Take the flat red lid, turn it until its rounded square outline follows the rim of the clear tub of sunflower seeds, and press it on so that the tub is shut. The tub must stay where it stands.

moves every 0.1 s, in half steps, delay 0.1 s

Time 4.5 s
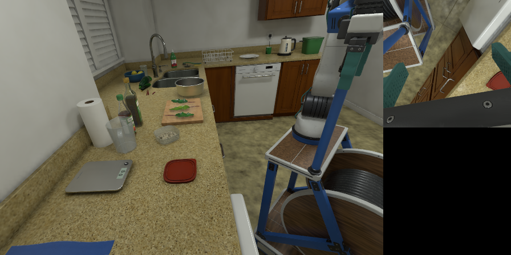C530 R588536353500600500428500430110

hold
R492500503500498500500
R479500507500496500500
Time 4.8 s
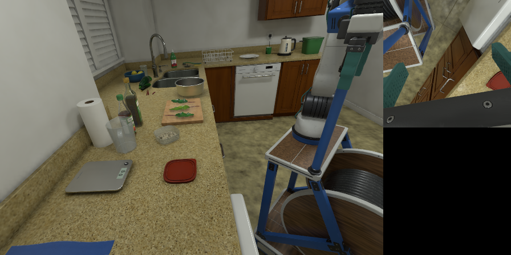C530 R588536353500600500428500430110

R454504516500492500500
R429506524500486500486
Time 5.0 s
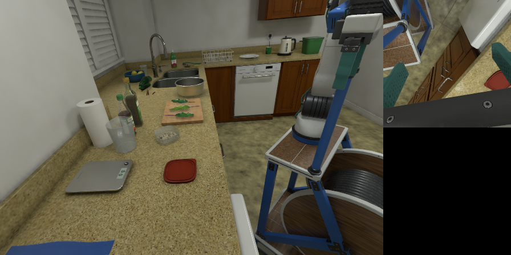C530 R584536354500600500430500429110

R413512530500482500500
R405518531500480500489
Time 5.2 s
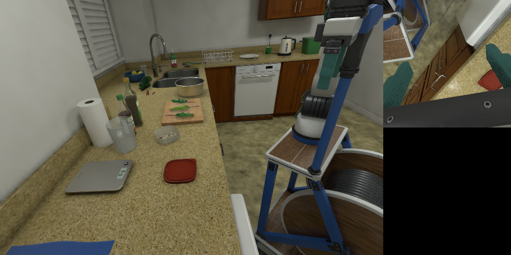C530 R575537357500600500434500424096

R404522533500480500500
R403526531500482502488
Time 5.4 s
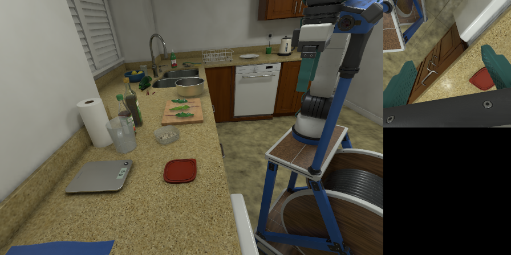C530 R565539360500600500441500420085

R406528533500482502500
R406532533500480500489
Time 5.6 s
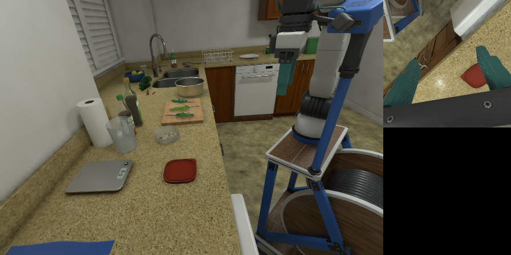C530 R554542364500600499446500416073

R407536531500480500500
R409540530502480502489
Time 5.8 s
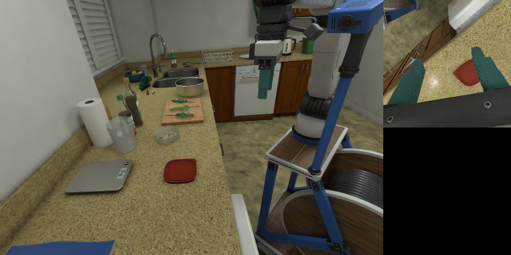C530 R543546367501600499453500412062

R409540530502482502500
R409542530500482502500
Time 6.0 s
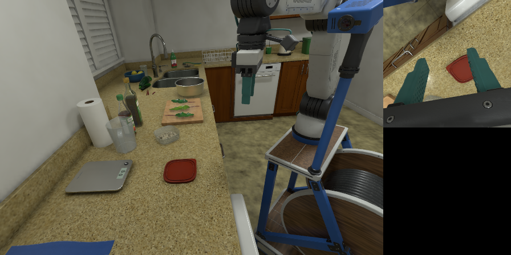C530 R533550371500600500460500408051

R411546530500480502500
R411548530500480500500
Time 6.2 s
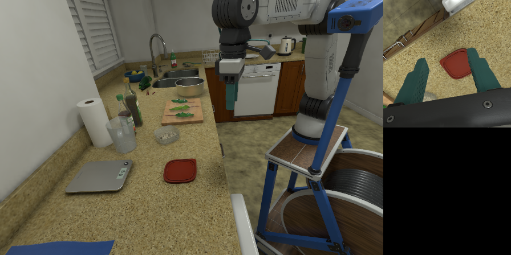C530 R523555374500600500467500406051

R413548530500482500500
R413550530500482502500
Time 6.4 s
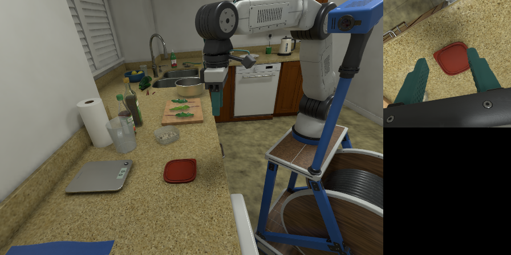C530 R513561377501600500474500403051

R415552528500480502500
R415554528500480500500
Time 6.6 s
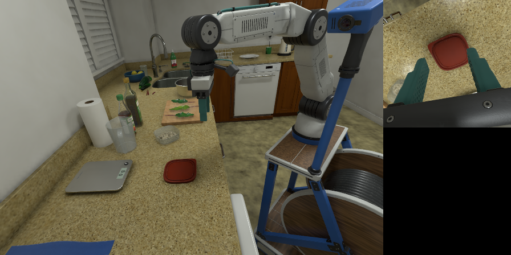C530 R504566380500600500481500402051

R419554527500482500500
R423554527500482502500
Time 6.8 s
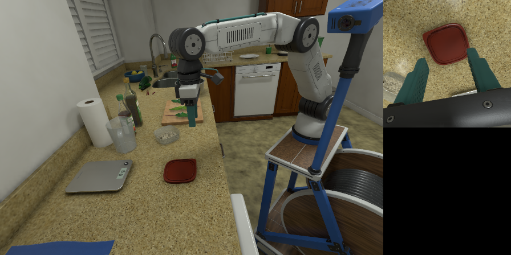C530 R494572383501600500489500401051

R440542520500486502500
R459530514500490500500
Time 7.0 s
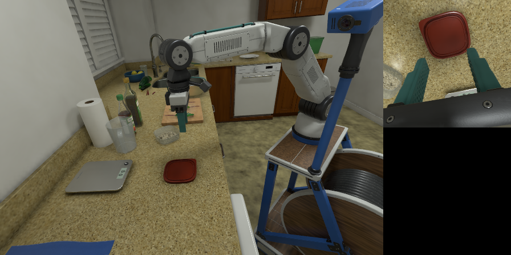C530 R486578386500600500495500400051

R479516509
hold
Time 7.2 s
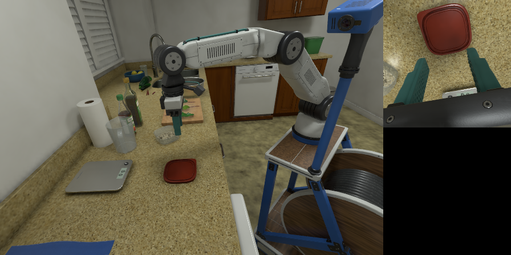C530 R483581387501600500498500400051

hold
hold
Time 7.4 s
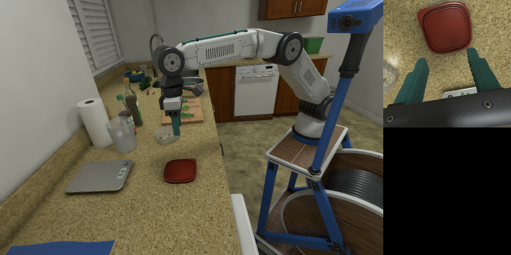C530 R482581388500600500498500400051

R500512500501500504500
R500528500501500506500
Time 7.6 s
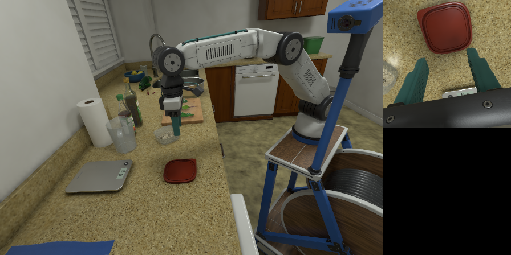C530 R482581388500600500498500400051

R502548502499500508500
R502568502500500512500
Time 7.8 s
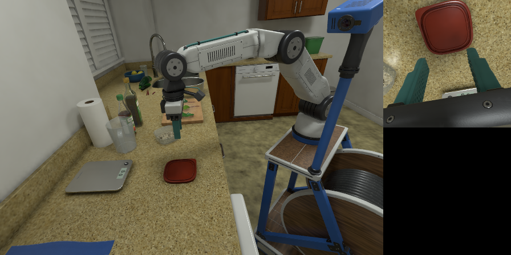C530 R482586387497600500498500400051

R503580504500500516500
R502584502500500516500
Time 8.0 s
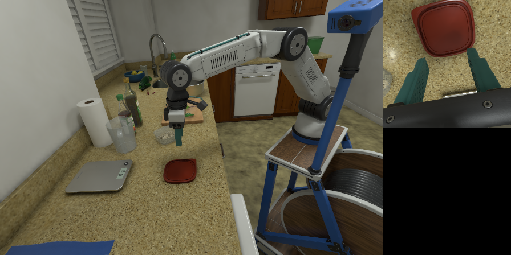C530 R482594388492600500498500400051

R503582504500500516500
R503576504500500514500
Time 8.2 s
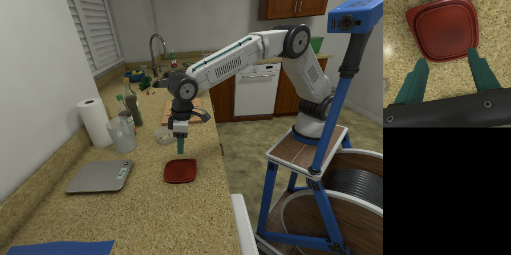C530 R483604388486599500498500400051

R503554504500500512500
R500534502
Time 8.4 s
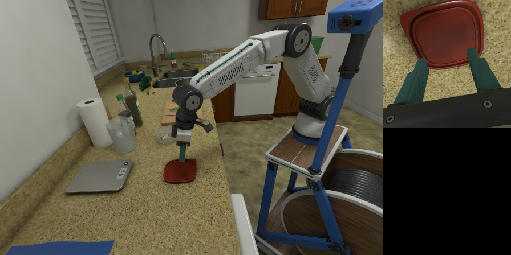C530 R483612389481598500498500400051

R500514500501500504500
R500504500
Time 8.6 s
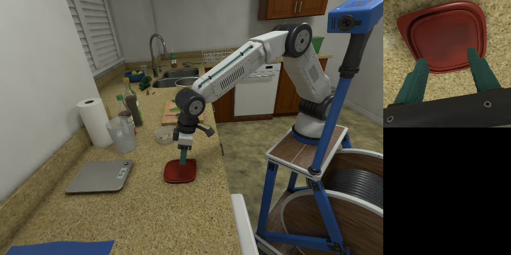C530 R483614389480598500498500400051

R502498500500500500500
hold
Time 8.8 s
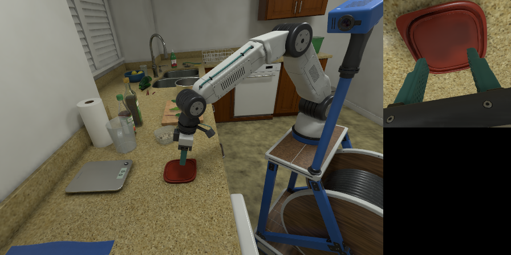C530 R483614389479598500498500400051

R498500500
R484502500501500504500
R466506501501500508500
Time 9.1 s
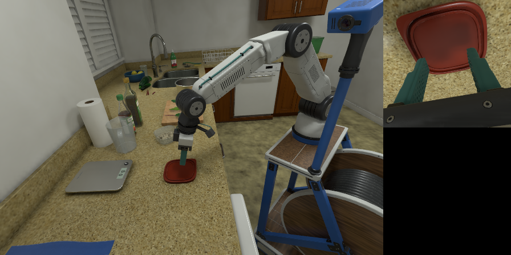C530 R483614389479598500498500400051

R440512502500500512500
R420518503500500516500
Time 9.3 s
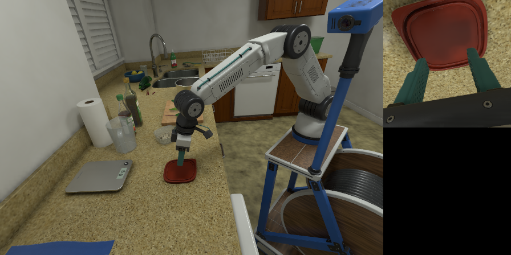C530 R479615389476597501498500400051

R416524503500500518500
R423530500500500518500
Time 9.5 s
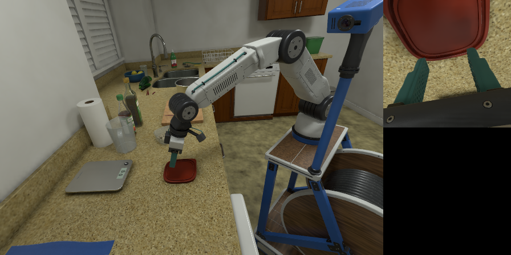C530 R470617389471596501498500400051

R442536502500500512500
R462538501
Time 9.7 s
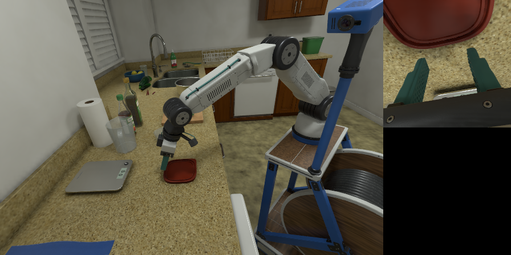C530 R462620389465594501498500400051

R486534500
R506528499
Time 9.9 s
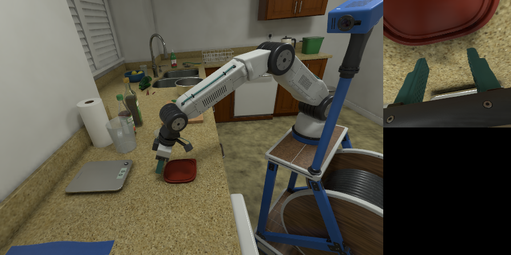C530 R457625389463593501498500400051

R520514499
R530504500
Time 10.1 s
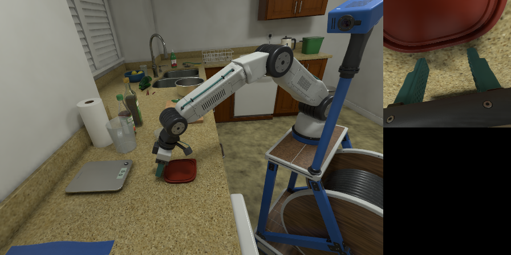C530 R458628389463593501498500400051

R542500498
R554500499
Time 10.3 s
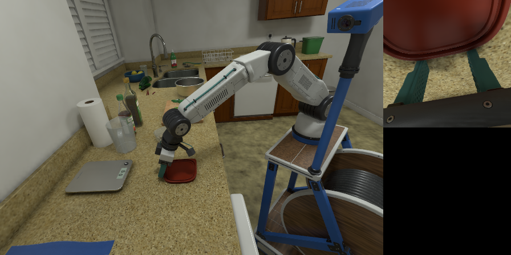C530 R461629389463593500498500400051

R564500497
R570500499
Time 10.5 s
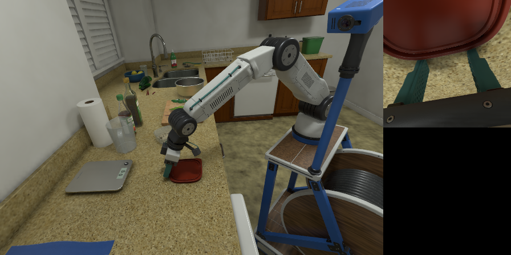C530 R467629389463593500498500400051

R572500498
R572498498
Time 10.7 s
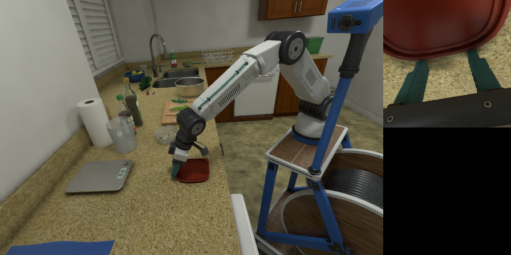C530 R474629389463593500498500400051

R570500499
R566500499
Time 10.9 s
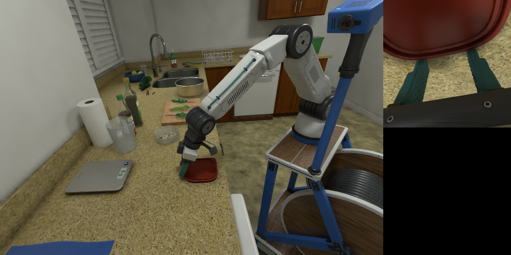C530 R482629389463593500498500400051

R560500498
R548500498
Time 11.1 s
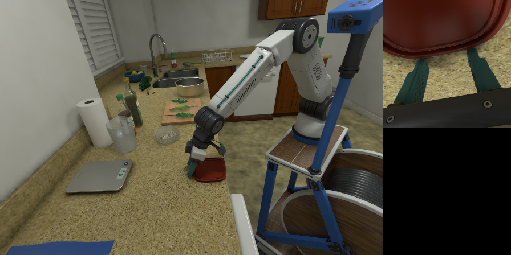C530 R490629389462593500498500400051

R532500500
R520500499
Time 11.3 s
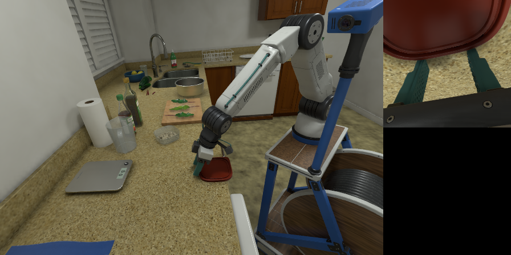C530 R495629388462593500498500400051

hold
hold
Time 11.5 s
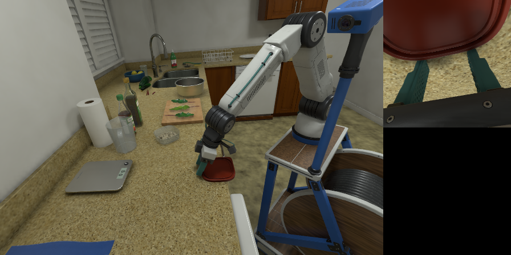C530 R498629388463593500498500400051

R500500500
hold
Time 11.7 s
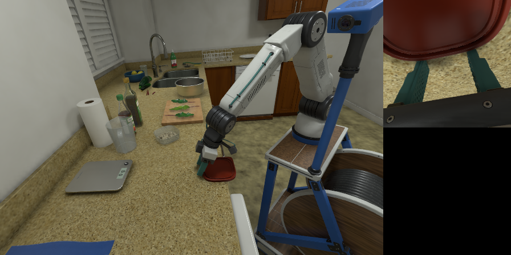C530 R498629388463593501498500400051

R500496500
R500486498497500505500
R499474496491502509500
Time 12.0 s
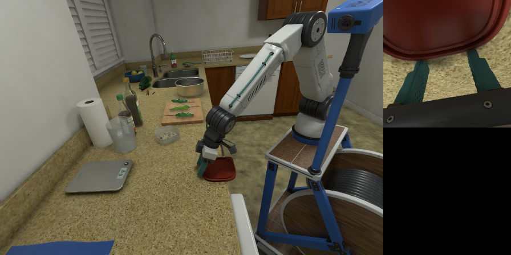C530 R498629388463593500498500400051

R502464498480506517500
R506458501469508522495
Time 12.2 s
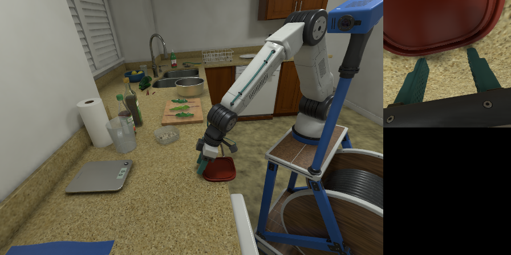C530 R498626388460591498498497400051

R515454506461510525500
R522458511459510526490
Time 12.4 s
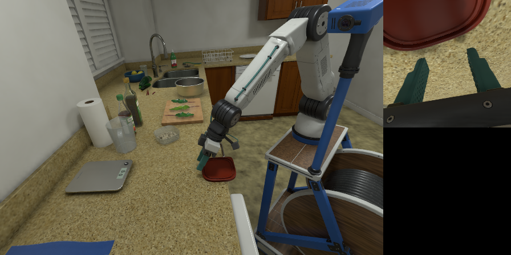C530 R498621388452587489495485401051

R533464518459510524500
R539470523458510520495
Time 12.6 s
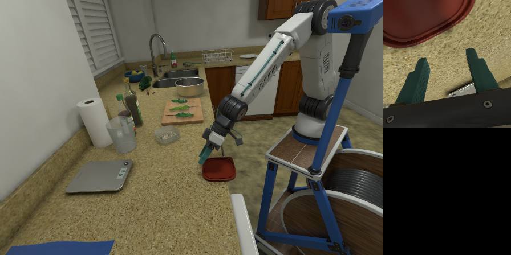C530 R501616389443579478494469405041

R548476530456510518500
R555484533456508518496
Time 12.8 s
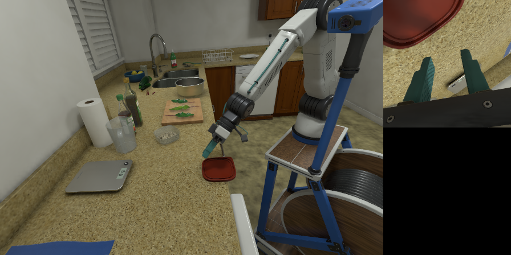C530 R505613392436570468493454412036

R564496538456500518500
R570510541458490516500
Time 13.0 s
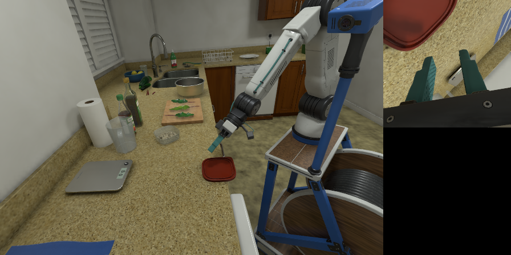C530 R511611395431559459494439421032

R568526537459482510500
R563538530458478504500
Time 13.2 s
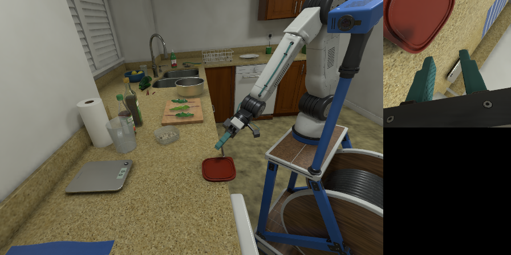C530 R519612400429548448500427432032

R549544522457480496500
R536544513454484490500
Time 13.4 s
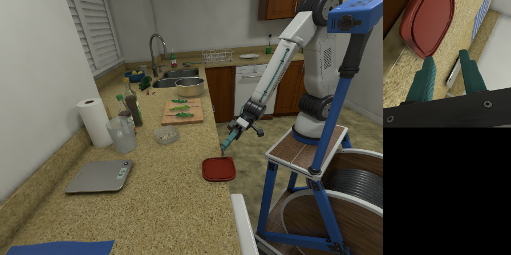C530 R526616404433537436506417445032

R523542507454490486500
R515538504454496486500
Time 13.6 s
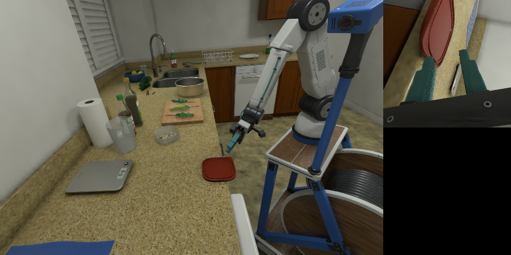C530 R530620405438528427506408460032

R506532501456498490500
R502528498459498497500
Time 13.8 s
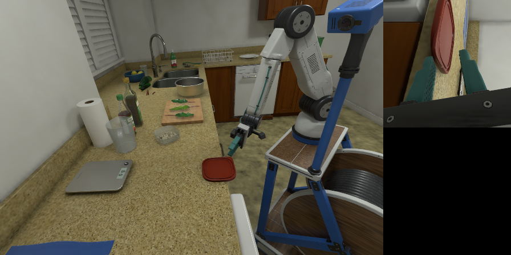C530 R532625406441518422501403477032

R499520496470498502500
R497510496484498502500
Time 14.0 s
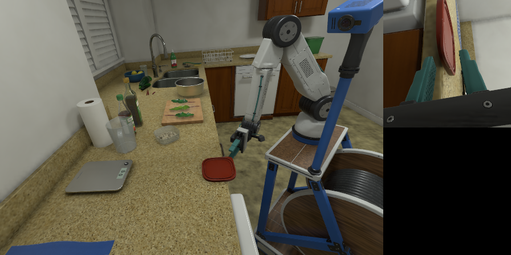C530 R532628406441507419499400492032

hold
R500502498498500500500
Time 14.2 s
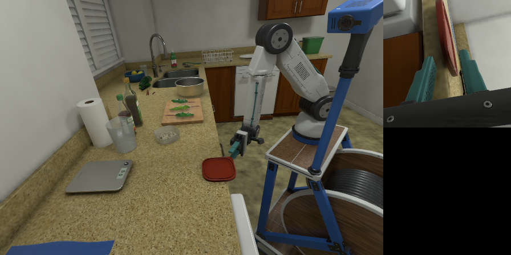C530 R532629405442501419500400499032

hold
R500500500
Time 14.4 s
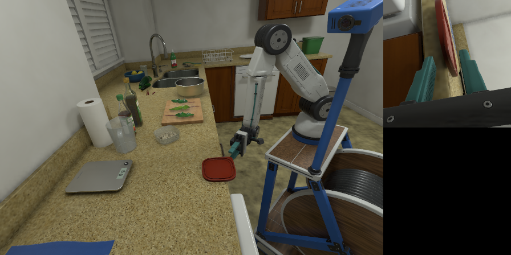C530 R532629405442500419500400500032

R500500500500500500497
R495500495
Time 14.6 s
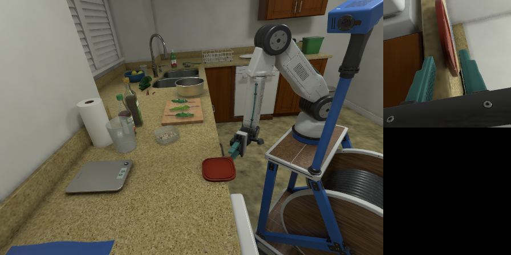C530 R532629405442500419500400500032

R492500489
R490500487500500500496
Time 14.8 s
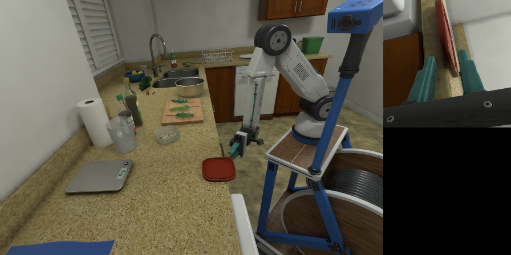C530 R531629404442500419500400500029

R488500485500500500493
R490498485
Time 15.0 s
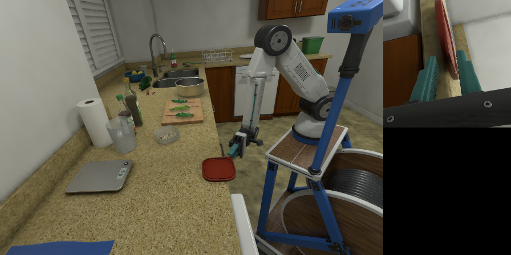C530 R530629403442500419500400500022

R492498487
hold
